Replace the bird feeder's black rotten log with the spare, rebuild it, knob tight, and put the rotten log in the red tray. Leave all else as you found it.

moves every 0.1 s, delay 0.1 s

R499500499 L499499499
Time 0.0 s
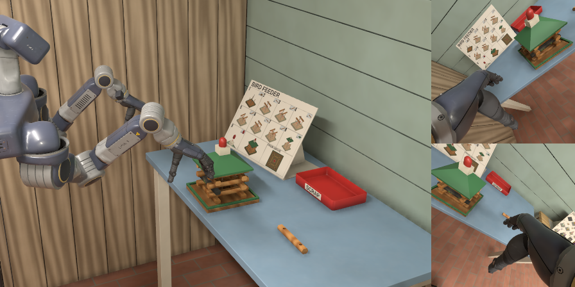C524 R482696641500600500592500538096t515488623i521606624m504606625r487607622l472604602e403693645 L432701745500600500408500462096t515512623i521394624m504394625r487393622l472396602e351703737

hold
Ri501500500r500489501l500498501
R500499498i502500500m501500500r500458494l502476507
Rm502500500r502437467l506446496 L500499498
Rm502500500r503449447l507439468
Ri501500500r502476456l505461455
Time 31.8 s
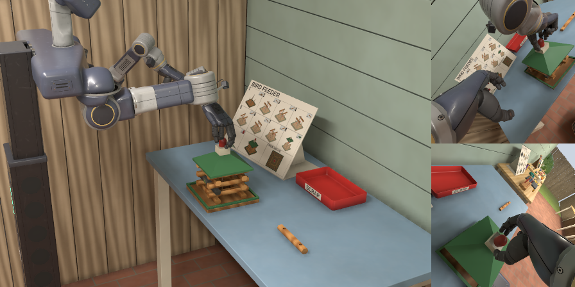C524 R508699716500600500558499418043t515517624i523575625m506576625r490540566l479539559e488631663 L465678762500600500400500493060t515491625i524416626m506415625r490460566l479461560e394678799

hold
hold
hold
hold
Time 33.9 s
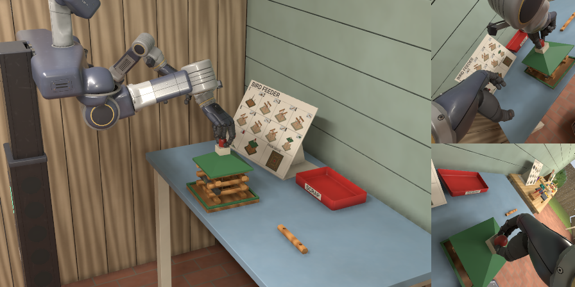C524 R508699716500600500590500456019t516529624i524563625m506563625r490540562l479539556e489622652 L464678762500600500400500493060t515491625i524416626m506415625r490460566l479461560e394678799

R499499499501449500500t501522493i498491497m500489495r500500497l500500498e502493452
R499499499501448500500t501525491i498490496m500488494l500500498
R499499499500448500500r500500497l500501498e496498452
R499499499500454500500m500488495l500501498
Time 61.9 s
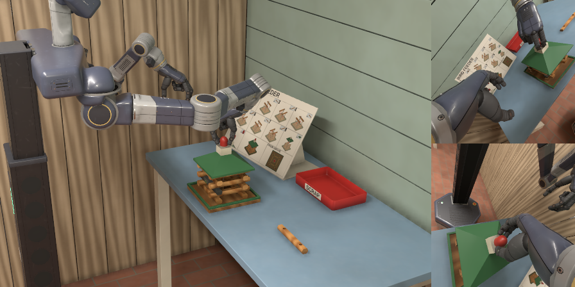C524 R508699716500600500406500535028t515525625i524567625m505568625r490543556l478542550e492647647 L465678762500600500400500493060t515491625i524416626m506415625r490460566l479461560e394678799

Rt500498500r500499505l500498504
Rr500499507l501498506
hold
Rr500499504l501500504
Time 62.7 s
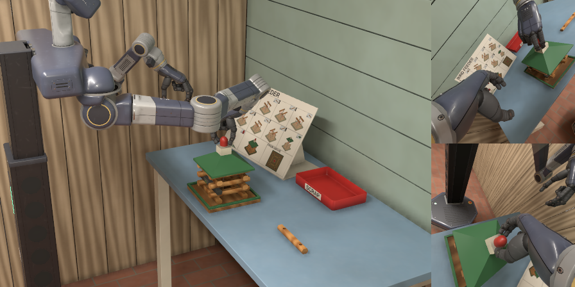C524 R508699716500600500417501556034t515522624i524571625m506571625r490540566l478539559e493648639 L465679762500600500400500493060t515491625i524416626m506415625r490460566l479461560e394678799

R499499497500549500500
R499499498500551500500e492492451
R499499500501551500500
R499499500501545500500e492470472
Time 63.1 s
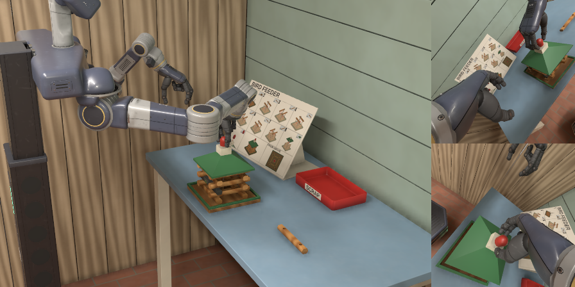C524 R508699716500600499477501597034t515522624i524571625m506571625r490540566l478539559e490644619 L465678762500600500400500493060t515491625i524416626m506415625r490460566l479461560e394678799

R499498500502539500500
R499499499501536500500
R498500499500533500500e495456507
R498499500500531500500e497465512
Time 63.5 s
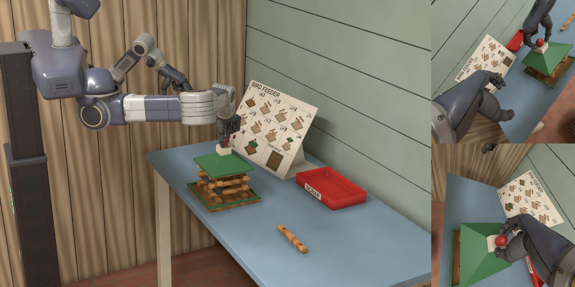C524 R508699716500600500532500595034t515522624i524571625m506571625r490540566l478539559e488626617 L465678762500600500400500493060t515491625i524416626m506415625r490460566l479461560e394678799

R498499500500530500500e500487510
R498500499500531500500e503501510
R500500499501535500500
R500499500501538500500
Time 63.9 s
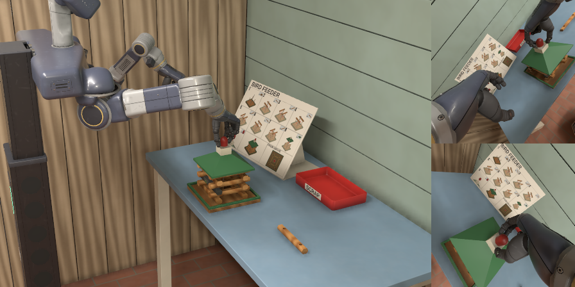C524 R508699715500600500572500569034t515522624i524571625m506571625r490540566l478539559e488623622 L465678762500600500400500493060t515491625i524416626m506415625r490460566l479461560e394678799

R499499500500543500500e506496537
R499499500500549500500
R500499500500552500500e505504550
R499500500499553500500
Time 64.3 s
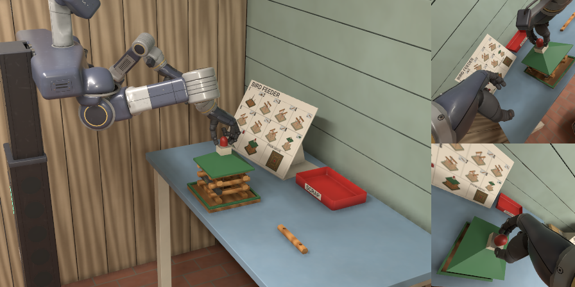C524 R508699716500600501599500516034t515522624i524571625m506571625r490540566l478539559e490622633 L465678762500600500400500493060t515491625i524416626m506415625r490460566l479461560e394678799

R498500499499553500500e499510552
R498500499499553501500
R498500499499549501500e495515540
R497501499499544501500e492507535
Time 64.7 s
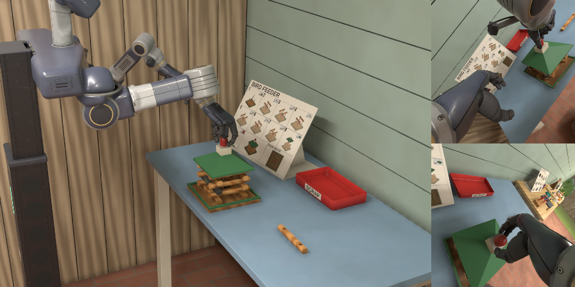C524 R508699716501600501581500441034t515522624i524571625m506571625r490540566l478539559e490627654 L465678762500600500400500493060t515491625i524416626m506415625r490460566l479461560e394678799

R498500499500530500500e493500524
R499499499500513500500
hold
hold
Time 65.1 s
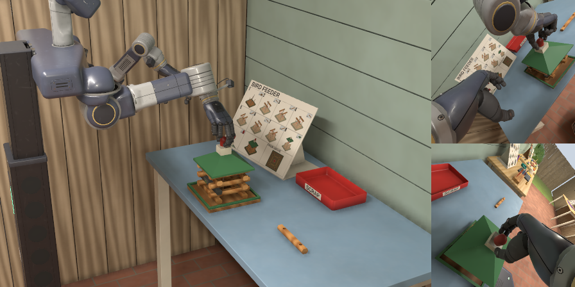C524 R508699716501600500555500416034t515522624i524571625m506571625r490540566l478539559e488628664 L465678762500600500400500493060t515491625i524416626m506415625r490460566l479461560e394678799

Rt500501500
R501499499t500506500i500496500m500496500
R502499499
Rt500505500i500496500m500496500
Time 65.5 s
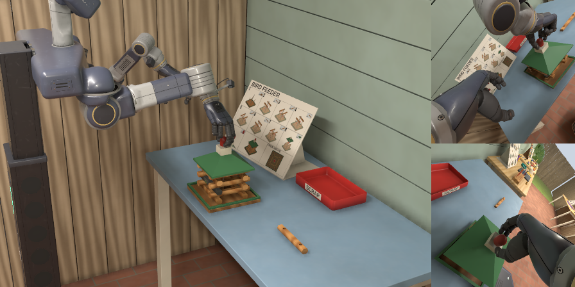C524 R509699716500600500555500416027t515526624i524568625m506568625r490540566l478539559e488628664 L465678762500600500400500493060t515491625i524416626m506415625r490460566l479461560e394678799

Rt500505500i500496500m500496500
Rt501500500i500496500m500496500
Ri500496500m500496500
Rt500503499i499500500m500499500
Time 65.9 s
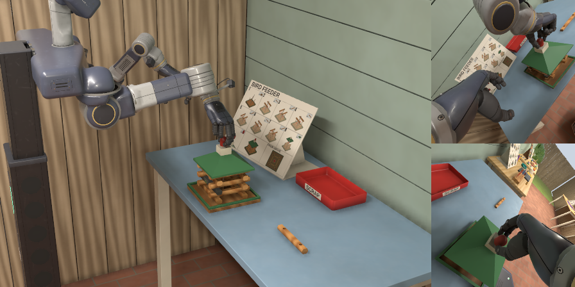C524 R509699716500600500555500416023t515527625i524564625m506565625r490540566l478539559e488628664 L465678762500600500400500493060t515491625i524416626m506415625r490460566l479461560e394678799

Rt501513497i499497499m500497499r500500499l500500499
Rt502523493i498493497m499493496r500500497l501500497
R499500499500498500500t503528490i498488496m499489495
R500500498500484500500t502525491r500500497l501501497
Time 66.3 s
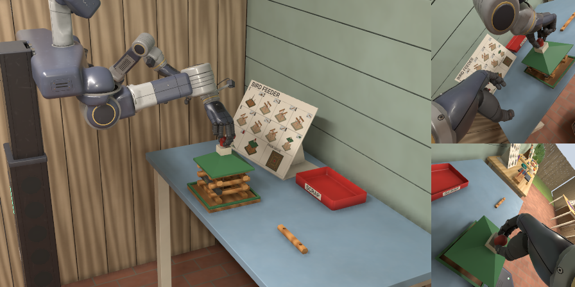C524 R509699716500600500555500417020t515530624i524564625m506564625r490540564l479539557e488628664 L465678762500600500400500493060t515491625i524416626m506415625r490460566l479461560e394678799

R500499498500468500500r500500497l501501498e503487480
R500499498500457500500l500500498
R501499498500450500500r500500497l500500498e503483464
R501499499501448500500l500500498
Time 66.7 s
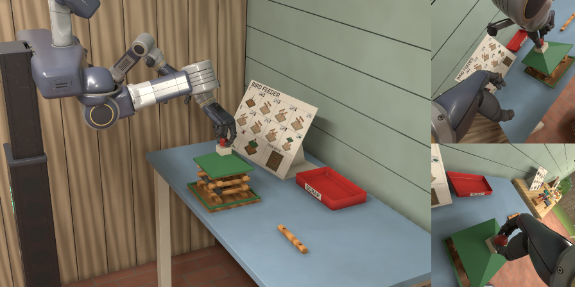C524 R509699716500600500589500455019t515530624i523564625m505564625r491540561l479540555e489624656 L464678762500600500400500493060t515491625i524416626m506415625r490460566l479461560e394678799

R500499499501448500500r499501497l500501498e501490452
R500499499501448500500
R500499500500448500500e497499452
R500499500501453500500t501524491r500501499l500501499
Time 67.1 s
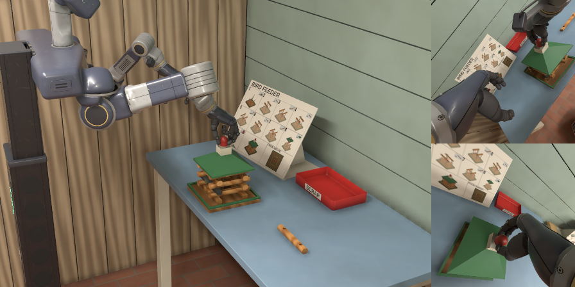C524 R509699716500600499595500531019t515530624i523564625m505564625r490541558l479540552e489619636 L465678762500600500400500493060t515491625i524416626m506415625r490460566l479461560e394678799

R500499500501458500500e495503467
R499499500501462500500
R499499500501466500500r500501499l500501499
R500499500501468500500
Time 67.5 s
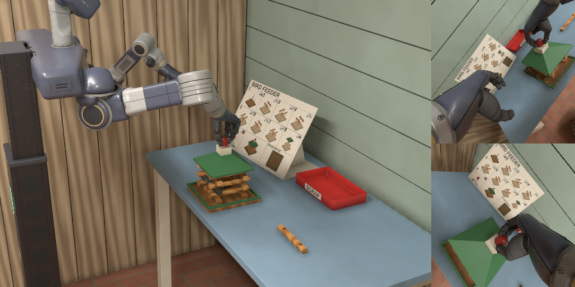C524 R509699716500600499554501584019t515530624i523564625m505564625r490542557l478542551e487622619 L465678762500600500400500493060t515491625i524416626m506415625r490460566l479461560e394678799

R500499501501468500500
R499499501501466500500
R499499501500465500500
R499499501500464500500
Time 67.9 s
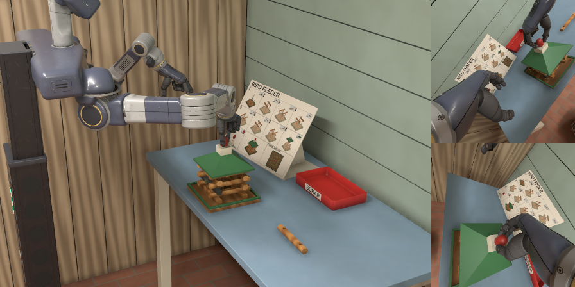C524 R509699716500600500514500599019t515530624i523564625m505564625r490542556l478542551e488634615 L465678762500600500400500493060t515491625i524416626m506415625r490460566l479461560e394678799

R499499501500458500500
R499499501500452500500e508522534
R498499501500449500500
R498500500500448500500e507503553
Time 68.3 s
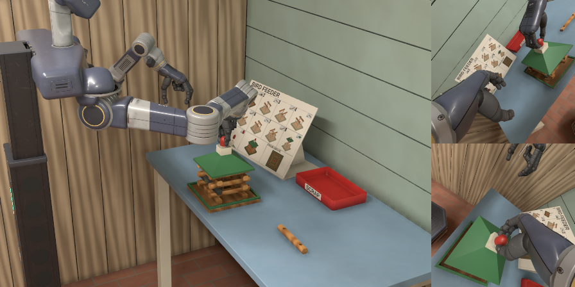C524 R509699716500600500442500582019t515530624i524564625m505564625r490542556l478542551e492648628 L465678762500600500400500493060t515491625i524416626m506415625r490460566l479461560e394678799

R498499500500452500500
R497499500499459499500
R497499500499475500500
R497499500499490500500t500524491
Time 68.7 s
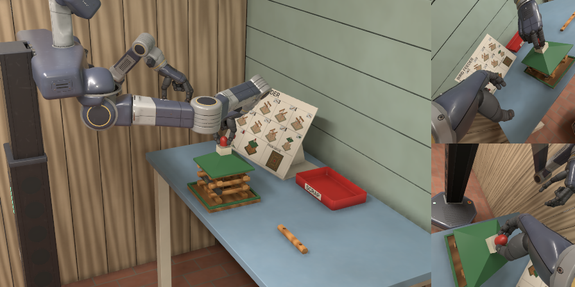C524 R509699716500600501407500538019t515530624i524564625m505564625r490542556l478542551e493647646 L465678762500600500400500493060t515491625i524416626m506415625r490460566l479461560e394678799

hold
hold
Rt500519494i499491498m500491497
Rt500507498i500497499m500496499
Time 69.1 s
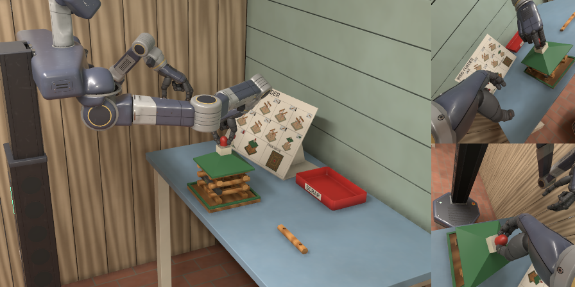C524 R509699716500600501407500536019t514530624i524564625m505564625r490542556l478542551e493647647 L465678762500600500400500493060t515491625i524416626m506415625r490460566l479461560e394678799

Rt500499500i500501500m500501500
Rt500498500i500502500m500502500
Rt500498500i499504500m500503500
Rt500497500i500505500m500504500
Rt501495500m500504500r500498503l500499501
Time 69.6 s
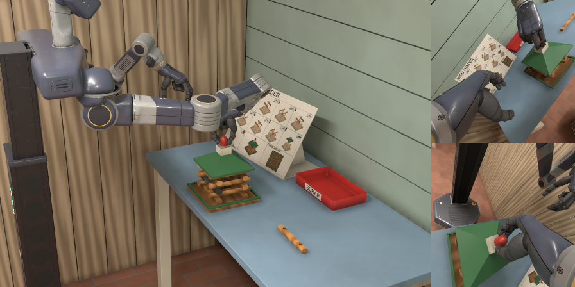C524 R509699716500600500407500536024t514527624i524566625m505566625r490542556l478542551e493647647 L465678762500600500400500493060t515491625i524416626m506415625r490460566l479461560e394678799

R499500499t501495500i500503500m501503500r500498506l501498505
Rt501498500m501502500r500498506l500498503
Rr500500503l501498505
Rr500500502l500499504
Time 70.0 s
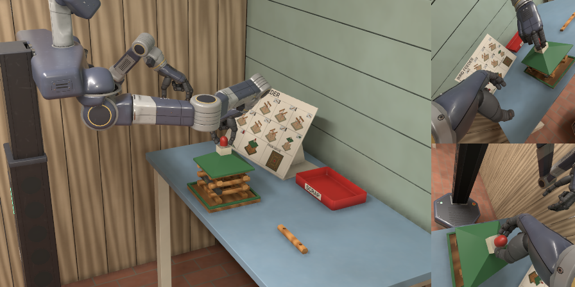C524 R508699716500600500407500536033t515522624i524570625m506570625r490540562l478540554e492647647 L465678762500600500400500493060t515491625i524416626m506415625r490460566l479461560e394678799

Rr500500502
R499499499500502500500r500500502l500500502
R499499499500515500500r500500502l501500502e501499484
R499499499500531500500r500500502
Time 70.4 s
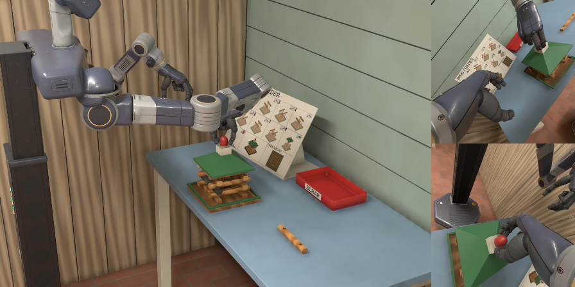C524 R508699716500600500407500537033t515523624i524570625m506571625r490540564l478539558e493647647 L465678762500600500400500493060t515491625i524416626m506415625r490460566l479461560e394678799

R500499497500543500500e499502453
R499499497500549500500
R499499498501551500500e492495451
R499499499501550500500
